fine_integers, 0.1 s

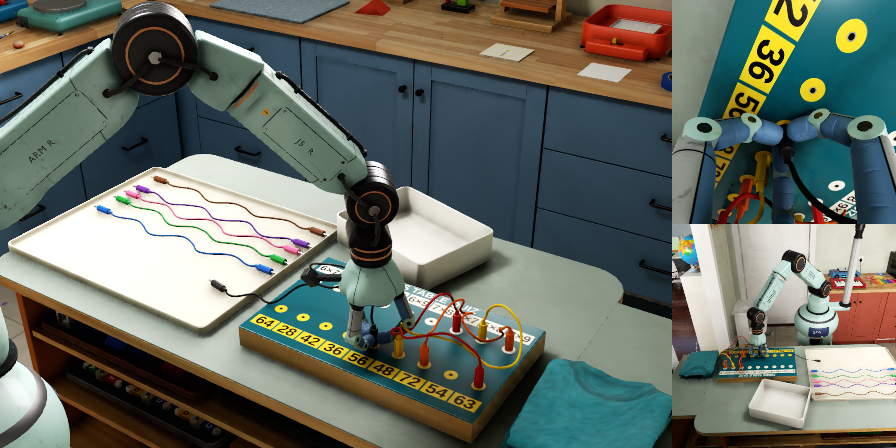R 375 -393 846, 1 -1 -100, 100 0 1, 8, tips 0 -10 131, 12 5 132, -12 5 131. Base. Camera -552 -984 1669, 71 50 -49, 57 -82 -2
37452,-39259,84623,22079,22141,-3,782,0,-994,13054,1184,471,13165,-1198,519,13139,0,0,0

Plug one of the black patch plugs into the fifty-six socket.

37437,-39154,84572,22131,22171,11,911,0,719,11726,-1379,-782,10766,1308,-786,10747,-2,-17,1
